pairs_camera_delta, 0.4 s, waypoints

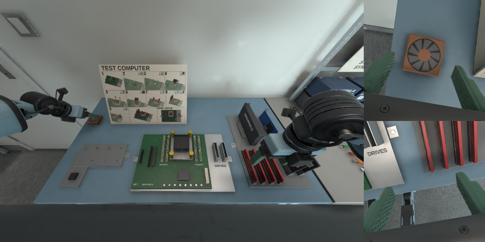R 271 124 377, 0 64 77, 100 -1 1, 84. L -492 -22 633, 4 20 98, 100 5 -5, 79. Base. Head 0 50. Camera 527, 0 -64 -77

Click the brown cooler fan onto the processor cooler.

R: position x=+0 y=+0 z=+0 | L: position x=+1 y=+9 z=+42 rotation rx=+0.0 ry=-0.1 rz=+0.0 grip=+1 | base forward=+0 left=+0 turn_left=+0.0 | head pan=+0.1 tilt=+0.0
